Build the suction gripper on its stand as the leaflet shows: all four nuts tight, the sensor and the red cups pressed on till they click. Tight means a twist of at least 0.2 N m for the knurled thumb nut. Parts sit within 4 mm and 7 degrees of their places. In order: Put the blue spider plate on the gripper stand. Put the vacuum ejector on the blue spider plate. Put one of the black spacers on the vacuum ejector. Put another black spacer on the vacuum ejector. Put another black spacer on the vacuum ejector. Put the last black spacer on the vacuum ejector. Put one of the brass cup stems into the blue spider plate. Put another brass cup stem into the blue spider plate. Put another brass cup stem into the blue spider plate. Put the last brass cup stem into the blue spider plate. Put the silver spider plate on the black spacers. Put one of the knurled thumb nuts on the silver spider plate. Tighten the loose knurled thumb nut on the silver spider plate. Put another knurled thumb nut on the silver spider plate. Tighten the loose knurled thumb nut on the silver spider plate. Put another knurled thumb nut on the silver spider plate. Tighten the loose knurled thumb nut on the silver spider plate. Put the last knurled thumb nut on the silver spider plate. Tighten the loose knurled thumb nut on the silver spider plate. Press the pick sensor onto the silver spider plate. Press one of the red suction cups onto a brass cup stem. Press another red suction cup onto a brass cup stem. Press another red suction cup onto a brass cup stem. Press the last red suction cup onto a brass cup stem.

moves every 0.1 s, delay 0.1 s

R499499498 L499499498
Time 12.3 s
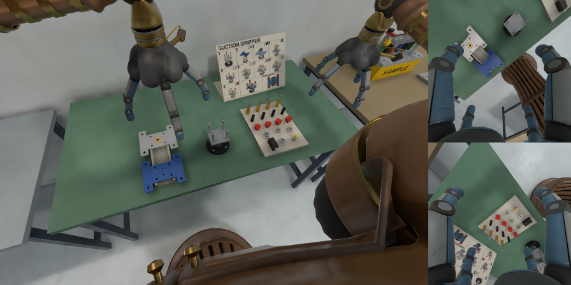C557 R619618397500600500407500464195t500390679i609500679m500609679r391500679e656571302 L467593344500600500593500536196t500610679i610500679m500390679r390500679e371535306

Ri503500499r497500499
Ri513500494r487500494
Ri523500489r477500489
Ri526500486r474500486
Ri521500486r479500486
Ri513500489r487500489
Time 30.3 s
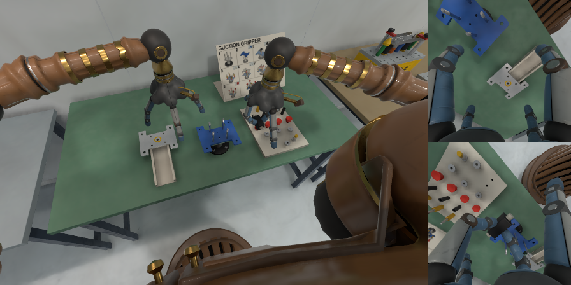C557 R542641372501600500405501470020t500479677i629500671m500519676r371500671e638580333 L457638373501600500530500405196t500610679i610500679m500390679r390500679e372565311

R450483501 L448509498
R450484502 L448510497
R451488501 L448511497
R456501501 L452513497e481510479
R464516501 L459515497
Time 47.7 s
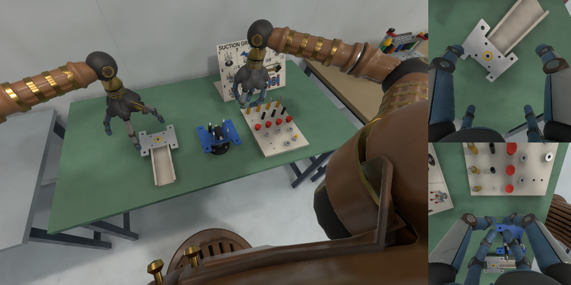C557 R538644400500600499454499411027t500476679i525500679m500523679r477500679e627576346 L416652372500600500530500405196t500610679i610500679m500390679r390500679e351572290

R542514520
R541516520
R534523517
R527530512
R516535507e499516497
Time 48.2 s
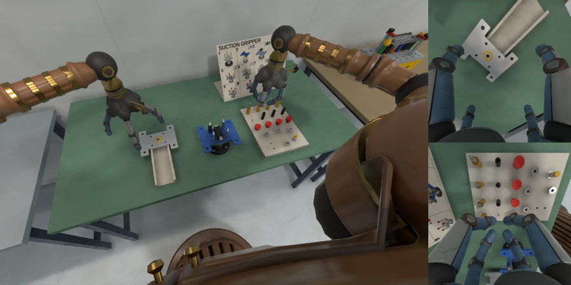C557 R560654412499600499454499411027t500476679i525500679m500523679r477500679e634580338 L416652372500600500530500405196t500610679i610500679m500390679r390500679e351572290

R507535503e497516499
R502529500e495515501
R500520498
R499510498
hold
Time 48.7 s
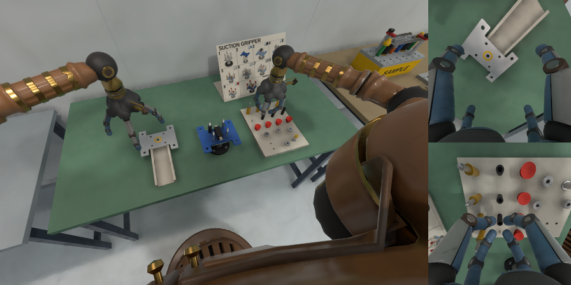C557 R565671414500600499454499411027t500476679i525500679m500523679r477500679e634589336 L415653372500600500530500405196t500610679i610500679m500390679r390500679e351573290

hold
hold
R500506499
R500513499t500503500i496500500m500498500r503500500
R499511499t500505500i494500500m500495500r505500500
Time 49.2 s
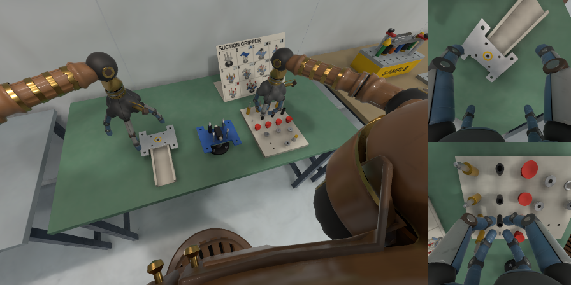C557 R565673414500600500454500411027t500476679i525500679m500523679r477500679e633590336 L416653372500600500530500405196t500610679i610500679m500390679r390500679e351573290

R499504499t500505500i494500500r505500500
R499500498t500505500i494500499m500495500r505500500
Rt500503498i495500497m500496498r505500498
Rt500510495i485500492m500486493r514500492
Rt500502499i498500499m500498499r503500499
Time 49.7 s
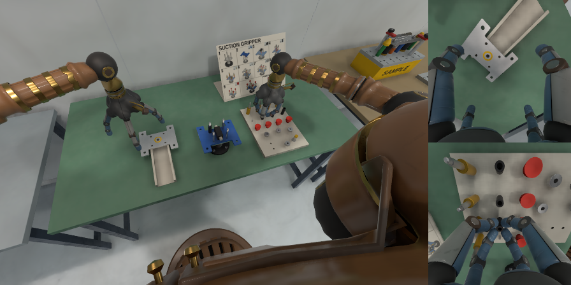C557 R565677414500600500454500411014t500483679i517500678m500517679r483500679e633592336 L416653372500600500530500405196t500610679i610500679m500390679r390500679e351573290

Rt500505498i492500497m500493497r508500496
R500497499t500511494i484500491m500485491r516500491
R500488499t500513492i480500488m500481488r520500488
R499477499t500511494i483500490m500483490r518500490
R498465498i484500491m500485492r516500491e502482504
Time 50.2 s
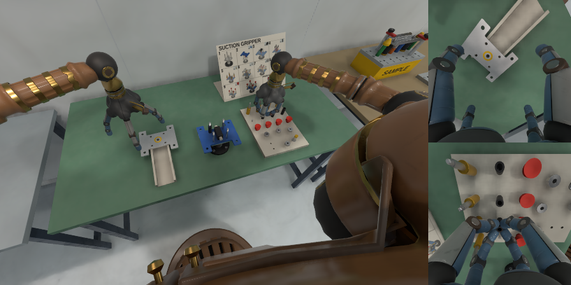C557 R565675414500600500454500411010t500485678i515500678m500515677r485500678e633591336 L415653372500600500530500405196t500610679i610500679m500390679r390500679e351573290

R497457496t500510495i485500491r515500491e502477505
R491453492t500509495m500486493r515500492e500475507
R483455487i487500492m500487493r514500492
R473463480t500508495i488500493m500488493r512500493
R466473474t500507496i489500494m500489494r511500494
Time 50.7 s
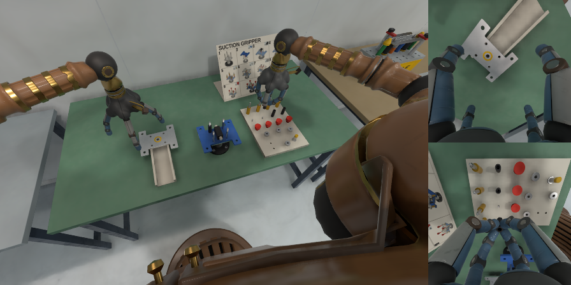C557 R561652411500600501454500411010t500485678i515500678m500515678r485500678e635578337 L415652372500600500530500405196t500610679i610500679m500390679r390500679e351572290

R461482471i490500494m500490494e489494513
R459488469e485495516
R459490469e485497516
R459491469e483500517
R459491468i488500494m500489494e480499519
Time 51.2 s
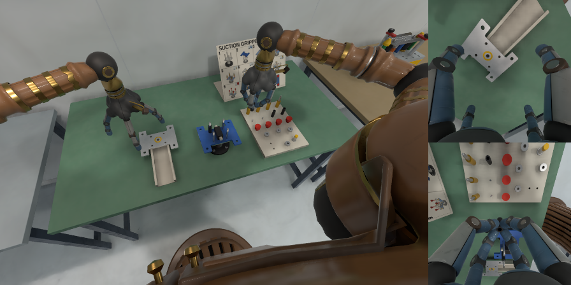C557 R541643396500600501454501411010t500485678i515500678m500515678r485500678e631575343 L416652372500600500530500405196t500610679i610500679m500390679r390500679e351573290

R458490468
R459490469t500508496i488500493r512500493
R459491469
R459491469e469496523
R459492469
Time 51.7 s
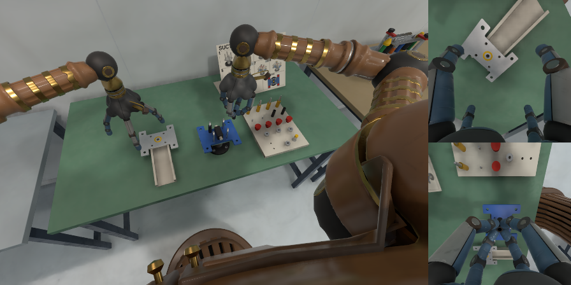C557 R518638379500600501454501411010t500485678i515500678m500515678r485500678e619574353 L416652372500600500530500405196t500610679i610500679m500390679r390500679e351572290

R462496471t500507496i489500494m500490495r511500494
R467503475
R479510483
R490514491i490500495m500491495r510500495
R497509496t500506497
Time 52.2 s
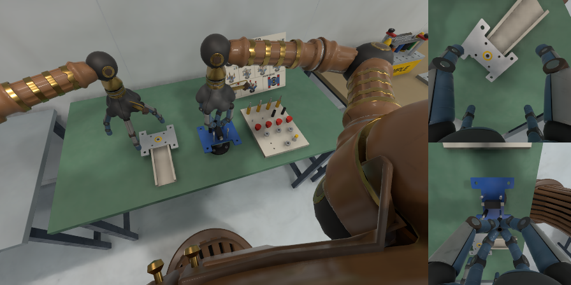C557 R500638366501600500454501411011t500485678i515500678m500515678r485500678e604574363 L416652372500600500530500405196t500610679i610500679m500390679r390500679e351572290

R500502498
hold
hold
Rt500505497i491500495m500492496r508500495
R499500499i492500495m500493496
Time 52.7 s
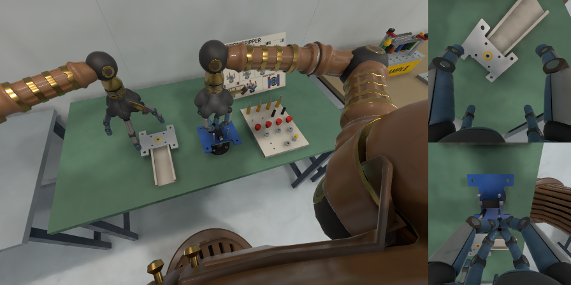C557 R499640365500600500454500411011t500485678i515500678m500515678r485500678e603576363 L416652372500600500530500405196t500610679i610500679m500390679r390500679e351572290

R499501500r508500496
R500502500t500506497i491500495m500492496r509500496
R500503499t500507496i489500494m500490494r511500494
R500504498t500508496i488500494m500489494r512500493
R500504498
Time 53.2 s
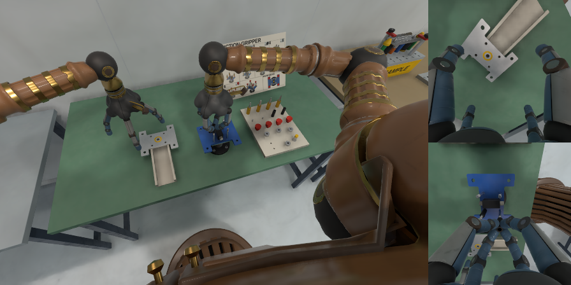C557 R499642365500600500454500411011t500485678i515500677m500515677r485500678e603577363 L416652372500600500530500405196t500610679i610500679m500390679r390500679e351572290

R500503499
R500503499e498498501
Rt500507496i489500494m500490495r510500495e498498501
hold
Rt500506496i490500494m500491495r509500495
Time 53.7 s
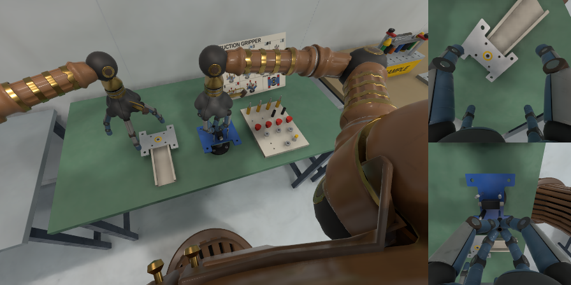C557 R499644365500600500454500411011t500485678i515500678m500516678r485500678e603577363 L416652372500600500530500405196t500610679i610500679m500390679r390500679e351572290

Rt500506497i491500495m500492496
R500501499
R500508499t500507496i489500494m500490495r511500494
R500517499
R500524498t500506496i490500494m500491495r510500494
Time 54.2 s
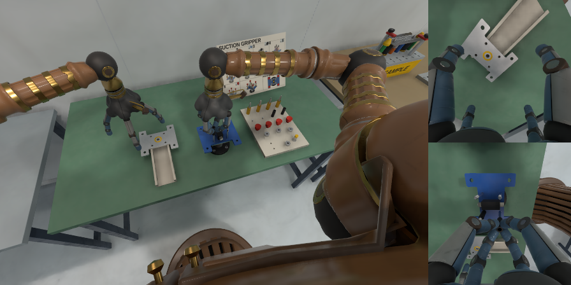C557 R499647365500600500454500411011t500485678i515500678m500516678r485500678e603578363 L416652372500600500530500405196t500610679i610500679m500390679r390500679e351572290

R500527499r510500495
R500522499
R500516499t500506497i491500495r509500495
R500510499t500502499i497500498m500497498r503500498
R500505498t500499500i501500500m500501500r499500500
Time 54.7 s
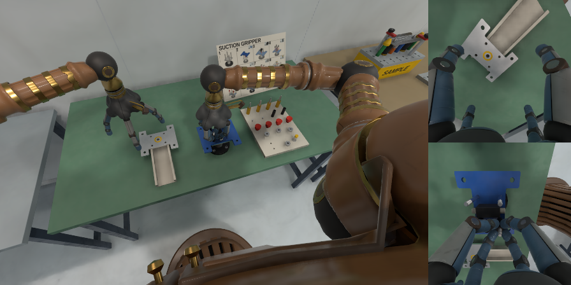C557 R499659365500600500454500411011t500485678i515500678m500516678r485500678e603586361 L416652372500600500530500405196t500610679i610500679m500390679r390500679e351572290

Rt500499500i501500500m500501500r499500500
R500500499t500498500i502500500m500502500r498500500
Rt500498500i502500500m500503500r498500500
Rt500494500i505500500m500506500r494500500
Rt500492501i505500501
Rt500491502i505500501m500504501
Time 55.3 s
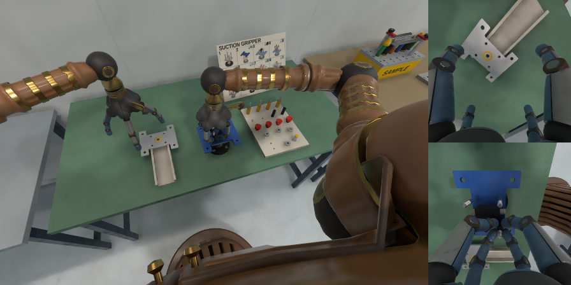C557 R499660365500600500454500411018t500483677i519500678m500520678r481500678e603587361 L416652372500600500530500405196t500610679i610500679m500390679r390500679e351572290

Rt500492503
Rt500493503
hold
R500497499t500500501
R500486498t500503499
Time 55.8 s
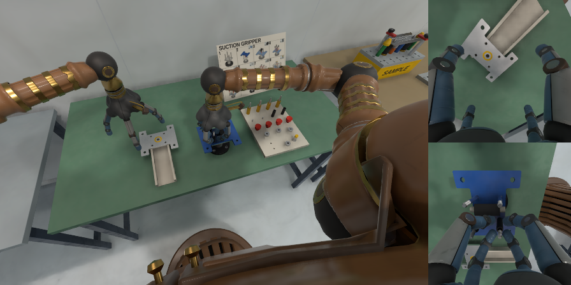C557 R499660365500600500454500411031t500473680i523500679m500523679r477500678e603587361 L416652372500600500530500405196t500610679i610500679m500390679r390500679e351572290

R500474498e498484504
R500462499e499478505
R503454502r499500501e501474504
R512454507
R523461514
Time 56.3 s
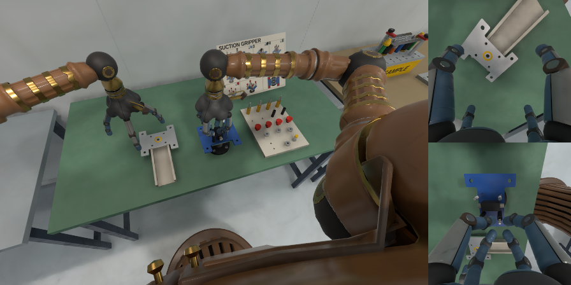C557 R500644366500600500454500411028t500476679i523500679m500524679r477500679e604577362 L416652372500600500530500405196t500610679i610500679m500390679r390500679e351572290

R534477521
R542494526e531497480
R545505528e531500478
R544510529
R543511528
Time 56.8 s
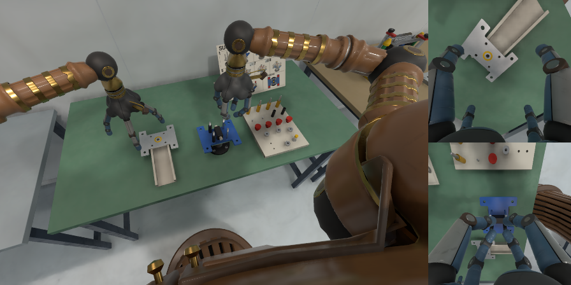C557 R518634378500600500454500411028t500476679i523500679m500524679r476500679e619572353 L416652372500600500530500405196t500610679i610500679m500390679r390500679e351572290

R543511527
R543511527e520503481
R543512527e517501483
R543511528
R542511528
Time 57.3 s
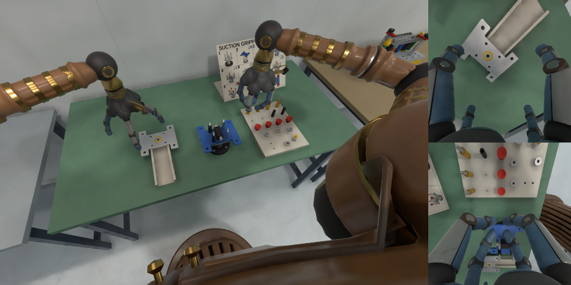C557 R542641394499600499454499411028t500476679i523500679m500524679r476500679e632575341 L416652372500600500530500405196t500610679i610500679m500390679r390500679e351572290

R542511528
R542511527e507503491
R542512527e506500493
R541514526
R535522522
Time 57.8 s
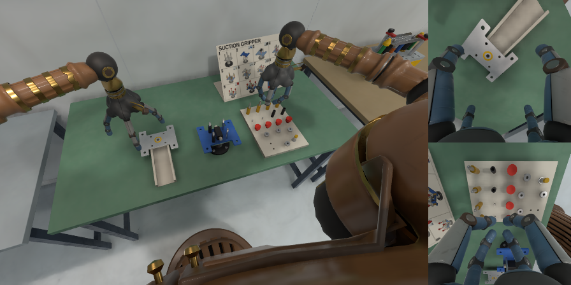C557 R566649410499600499454499411028t500476679i523500679m500524679r476500679e638577334 L415652372500600500530500405196t500610679i610500679m500390679r390500679e351573290

R526530517
R515537510
R506537504e495517501
R500530500
R498520499
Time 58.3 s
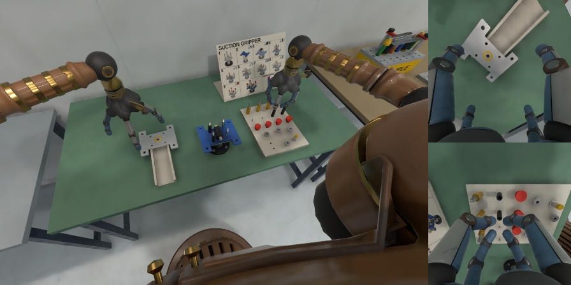C557 R579666419499600499454499411028t500476679i523500679m500524679r476500679e637586332 L415652372500600500530500405196t500610679i610500679m500390679r390500679e350572290

R498510498
R499502499
hold
hold
R500506498
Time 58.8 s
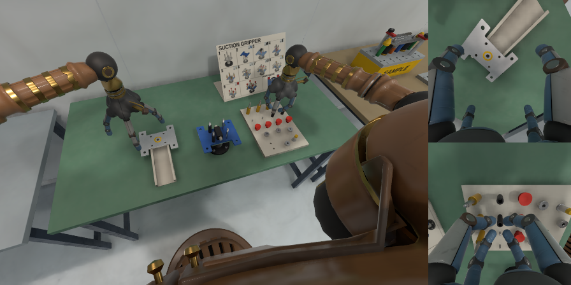C557 R579672419500600500454500411028t500476679i523500679m500524679r476500679e637589332 L415652372500600500530500405196t500610679i610500679m500390679r390500679e351573290

R500512498t500502500i497500500m500498500r504500499
R499510499t500505500i495500500m500495500r506500499
R499505499
Rt500505500i495500500m500495500r505500500
Rt500501500i499500500m500499500r501500500
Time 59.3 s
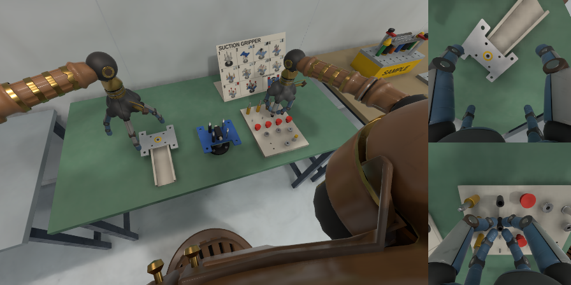C557 R579677419500600500454500411019t500480679i519500679m500519679r481500678e636591332 L415652372500600500530500405196t500610679i610500679m500390679r390500679e351573290

Rt500507497i489500495m500490495r510500495
Rt500502500i498500500m500498500r502500500
Rt500505497i492500496m500492496r507500496
R500497499t500510494i483500490m500483490r517500490
R500489498t500514491i477500485m500478485r523500485
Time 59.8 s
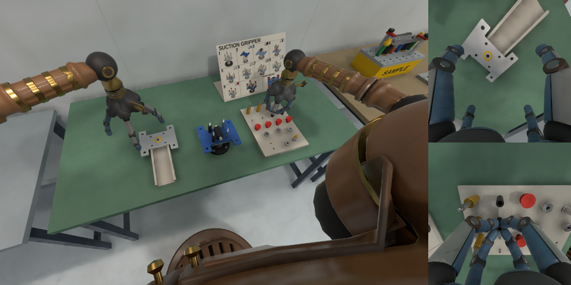C557 R579676419500600500454500411011t500484678i515500678m500515678r485500678e636591332 L415652372500600500530500405196t500610679i610500679m500390679r390500679e351573290

R499478498t500512493i479500487m500480488r520500488
R498466498t500513493i479500487m500480488r520500488e502482504
R496458498t500513492i478500486m500480487r521501487e502477505
R491454494e501477505
R483456490i479500486r520501487e499480506
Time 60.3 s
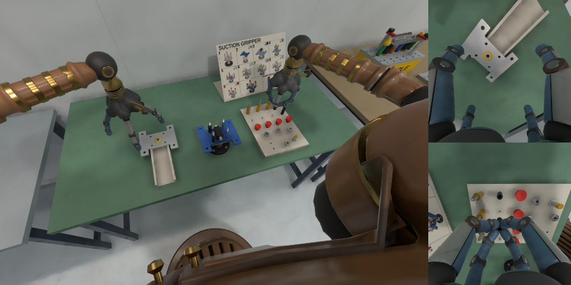C557 R578660418500600500454500411010t500485677i515500678m500514677r486500677e638584332 L415652372500600500530500405196t500610679i610500679m500390679r390500679e351572290

R473463486t500512493i479500487m500481488e495483510
R465471482
R460480479
R458486477
R456489477e485498517
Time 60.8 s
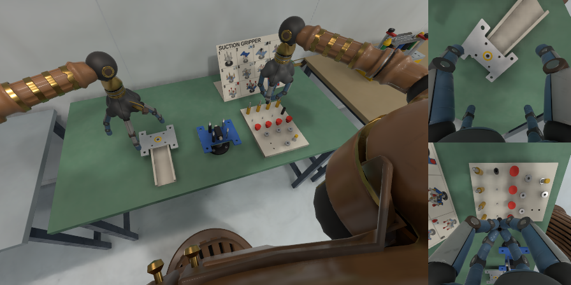C557 R561644409500600501454501411010t500485677i515500677m500514677r486500677e637576336 L415652372500600500530500405196t500610679i610500679m500390679r390500679e351572290

R456489477e483495519
R456490477e483495519
R456490476
R457489477
R457490477
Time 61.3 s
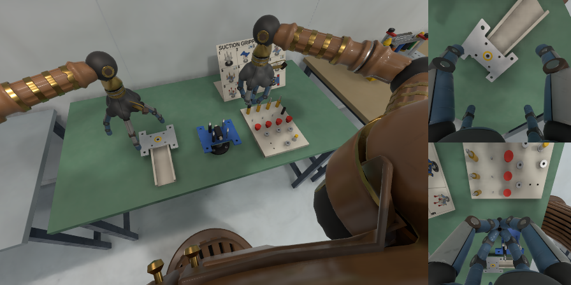C557 R537638397500600500454501411010t500485677i515500677m500514677r486500677e629573344 L416652372500600500530500405196t500610679i610500679m500390679r390500679e351572290

R456490476e474498522
R457491477e473495522
R460497479e472498521
R466505481
R478511488
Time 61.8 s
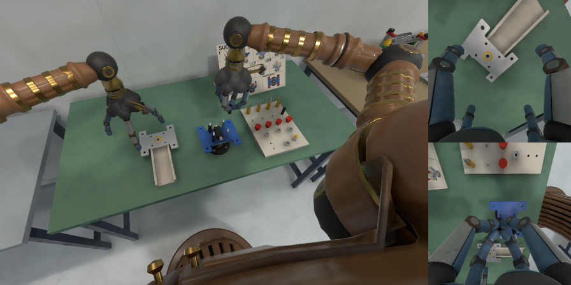C557 R514636385501600500454500411010t500485677i515500677m500514677r486500677e616571356 L416652372500600500530500405196t500610679i610500679m500390679r390500679e351572290

R490514494
R497509497
R499503498
hold
hold
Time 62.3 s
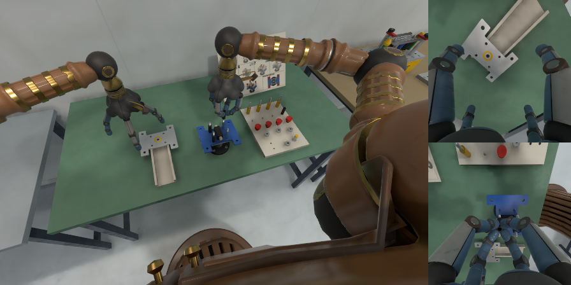C557 R510641383500600500454500411010t500485677i515500677m500514677r486500677e611575358 L416652372500600500530500405196t500610679i610500679m500390679r390500679e351572290

R500499499
hold
R500500499
R500502499
R500503499
R500503499
R500503499
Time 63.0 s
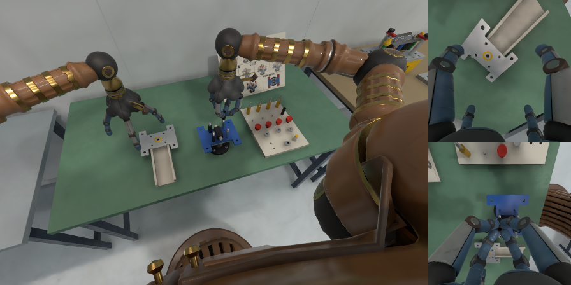C557 R510642383500600500454500411010t500485677i515500677m500514677r486500677e611576358 L416652372500600500530500405196t500610679i610500679m500390679r390500679e351572290

R500503499
R500503498
hold
R499500499
hold
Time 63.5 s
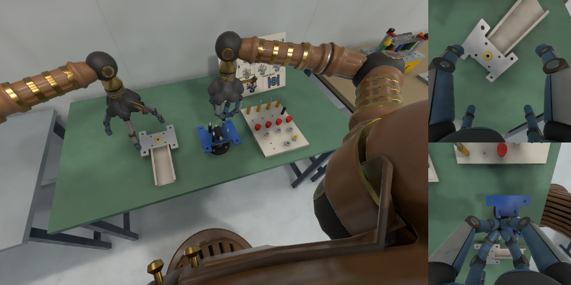C557 R510644383500600500454500411010t500485677i515500677m500514677r486500677e611577358 L416652372500600500530500405196t500610679i610500679m500390679r390500679e351572290

hold
R500508498
R500517498
R500524499i479501487r520500488
R500527499e498513499
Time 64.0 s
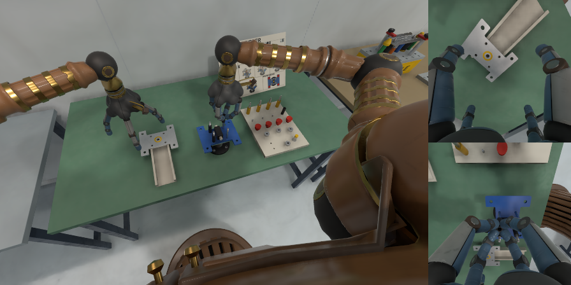C557 R510648383500600500454500411010t500485677i515500677m500514677r486500677e611579358 L416652372500600500530500405196t500610679i610500679m500390679r390500679e351572290

R500523499501500500500
R500516499t500509495i484501491m500486492r515500491
R500509498t500503498i494500497m500495497r505500497
R500505499t500499500i501500500m500501500r499500500
Rt500499500i501500500m500501500r499500500
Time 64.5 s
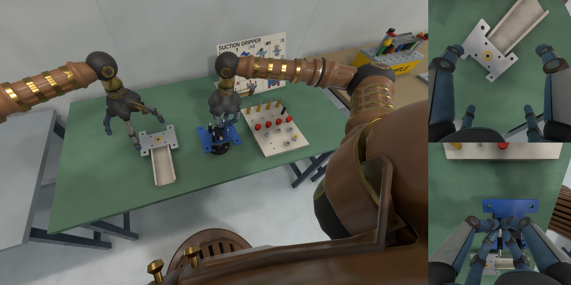C557 R510659383500600500454500411011t500485677i515500678m500515677r485500677e611585357 L416652372500600500530500405196t500610679i610500679m500390679r390500679e351572290

Rt500498500i502500500m500501500r499500500
Rt500498500i502500500m500502500r498500500
Rt500496500i504500500m500504500r496500500
Rt500497500
R500499498i503500500m500503500
R500497498
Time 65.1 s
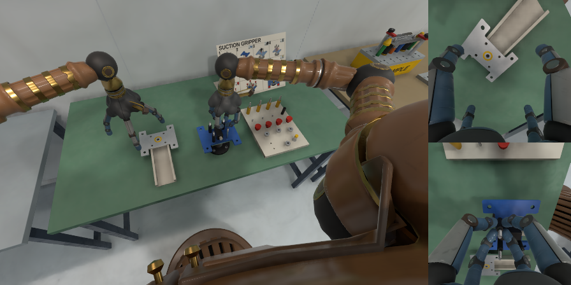C557 R510659383500600500454500411020t500480677i520500678m500519677r480500678e611585357 L416652372500600500530500405196t500610679i610500679m500390679r390500679e351572290

R500488498m500502500
R500477499t500499500i501500500m500502500r499500500
R500465499t500498501i502500501m500502501r498500501
R502457500t500498501e500476504
R512456505t500498501m500502501r498500501e505473500
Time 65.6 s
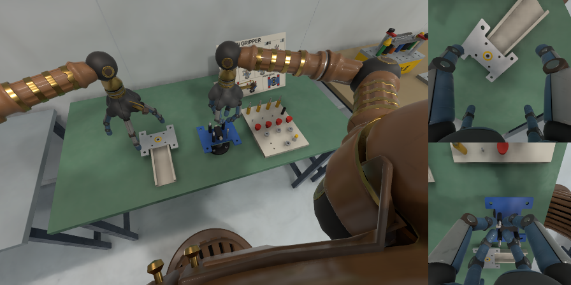C557 R510648383500600501454501411024t500478678i522500678m500522678r478500678e611581357 L416652372500600500530500405196t500610679i610500679m500390679r390500679e351572290

R523460510
R534476515i501500500
R542493519r499500500
R546504521e525501480
R546509521e523503480
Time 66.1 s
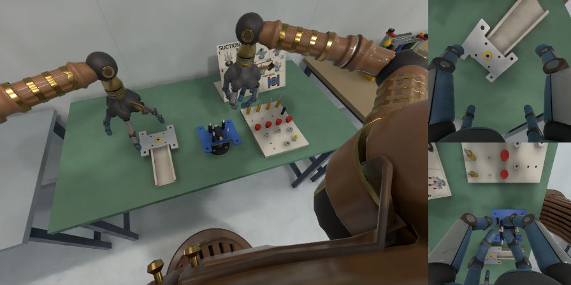C557 R527635391500600500454500411027t500477679i523500679m500524678r477500679e621572351 L416652372500600500530500405196t500610679i610500679m500390679r390500679e351572290

R545511521e520506481
R544511520e518505482
R545511519e515503484
R545511520
R545511520
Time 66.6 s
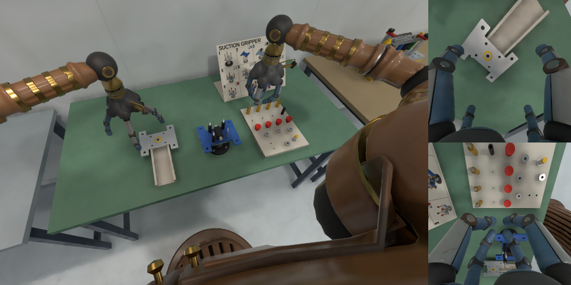C557 R552641403500600500454500411027t500477679i523500679m500524678r477500679e634574339 L416652372500600500530500405196t500610679i610500679m500390679r390500679e351573290

R544511520
R544511520e507502491
R544510520e506502492
R544511520e505503493
R543514519e503505495
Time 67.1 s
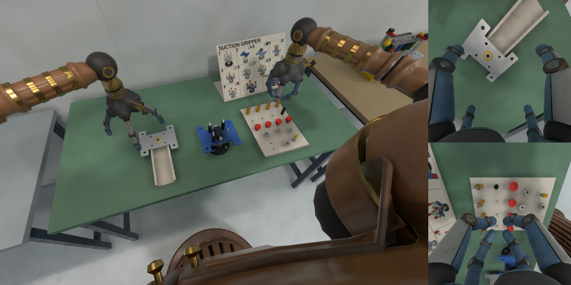C557 R577648416499600500454499411027t500477679i523500679m500524678r477500679e640577332 L415652372500600500530500405196t500610679i610500679m500390679r390500679e351573290

R537521516e500510498
R528529512e497515501
R516535507e495519502
R507536503e494519503
R501530500
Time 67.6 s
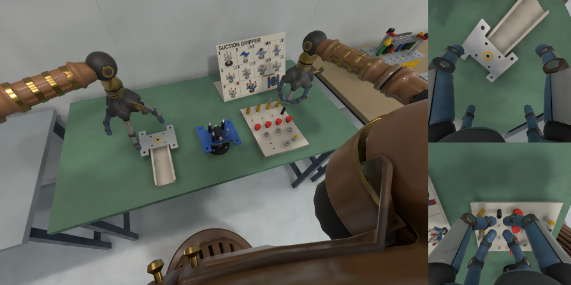C557 R593664423499600500454499411027t500477679i523500679m500524678r477500679e640583329 L415652372500600500530500405196t500610679i610500679m500390679r390500679e350572290

R499521499
R498510499
hold
hold
hold
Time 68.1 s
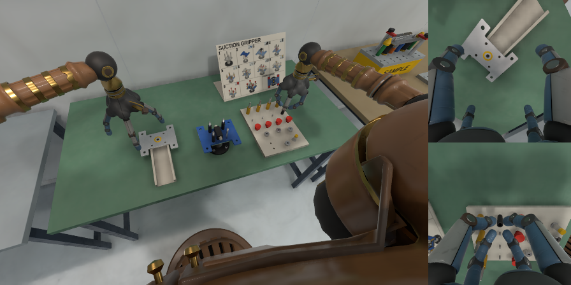C557 R593672423500600500454500411027t500477679i523500679m500524678r477500679e639588329 L415652372500600500530500405196t500610679i610500679m500390679r390500679e351572290

hold
R499506498
R499512498t500502500i498500500m500498500r502500500
R499510499t500504500i495500500m500496500r504500500
R499505499t500504500r504500500
Rt500504500i495500500m500496500r505500500
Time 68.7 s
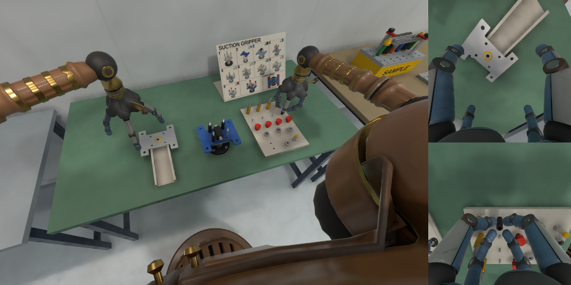C557 R593676423500600500454500411024t500479679i522500679m500522679r478500679e638590329 L415652372500600500530500405196t500610679i610500679m500390679r390500679e351572290

Rt500504500i496500500m500496500r505500500
R500498499t500501500i499500500m500499500r501500500
Rt500506497i490500495m500491495r509500495
Rt500511494i483500490m500484491r516500490
R499497499t500513492i480500488m500481489r520500488
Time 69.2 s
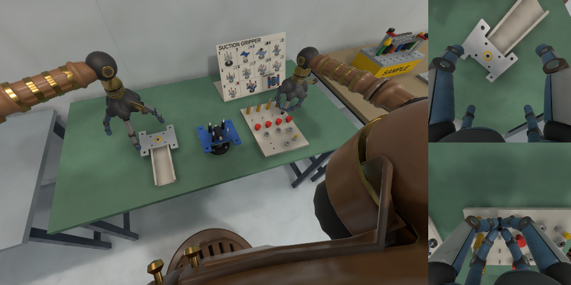C557 R594676423500600500454500411013t500484678i516500678m500517678r484500678e638591329 L415652372500600500530500405196t500610679i610500679m500390679r390500679e351572290

R499488499t500513492i480500487m500481489r520500488
R499476498i480500488
R499464497e502480504
R496456496i479500488e502475505
R489452492e502477504
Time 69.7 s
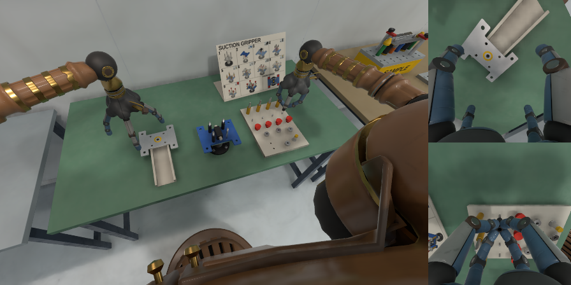C557 R593667423500600501454501411010t500486677i514500677m499515677r485500677e640586329 L415652372500600500530500405196t500610679i610500679m500390679r390500679e350572290

R481456486e501480504
R472464480e499485505
R465474475t500512493i481499487m501482489e497490506
R460483472e497495505
R457489471i481499488m501483490r519501489e494500508
